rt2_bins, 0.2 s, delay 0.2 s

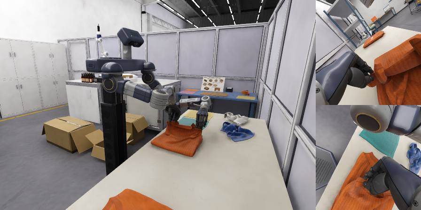R 322 127 912, -1 -40 -91, 22 89 -40, 0, tips 14 32 123, 21 47 124, 2 47 126, -13 47 122, -28 49 109. L 526 110 913, -1 -43 -90, -8 90 -43, 0, tips 14 -35 125, 21 -50 126, 2 -49 126, -13 -48 122, -27 -49 110. Base. Camera 765 -983 1346, -43 86 -25, 89 45 1

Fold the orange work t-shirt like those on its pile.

0 128 134 113 122 128 128 255 128 128 128 128 128 128 128 128 128 128 128 128 128 128 128 129 134 112 121 128 128 255 128 128 128 128 128 128 128 128 128 128 128 128 128 128 128 128 128 128
